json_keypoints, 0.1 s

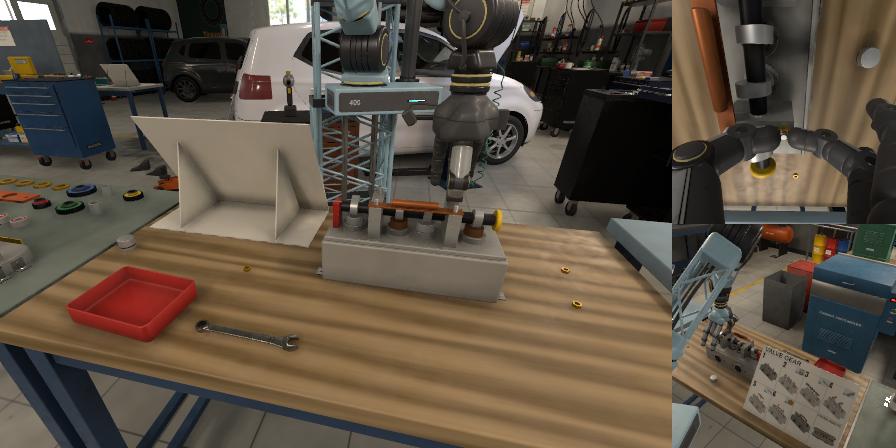R 712 2 160, 1 1 -100, -90 44 -1, 6, tips 0 -15 158, 30 95 176, 0 14 160, -30 99 175. Base. Camera 1221 -312 394, -87 16 -47, 18 98 0
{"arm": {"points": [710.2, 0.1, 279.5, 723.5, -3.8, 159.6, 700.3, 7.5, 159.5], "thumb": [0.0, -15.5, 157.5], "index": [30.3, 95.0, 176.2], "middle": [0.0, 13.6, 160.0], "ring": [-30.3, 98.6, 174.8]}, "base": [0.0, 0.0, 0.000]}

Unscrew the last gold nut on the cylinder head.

{"arm": {"points": [711.4, 0.2, 279.1, 721.7, -2.8, 159.2, 703.7, 6.0, 159.1], "thumb": [0.0, -12.6, 155.6], "index": [30.3, 95.4, 175.9], "middle": [0.0, 8.1, 157.4], "ring": [-30.3, 96.6, 175.7]}, "base": [0.2, 0.0, 0.000]}
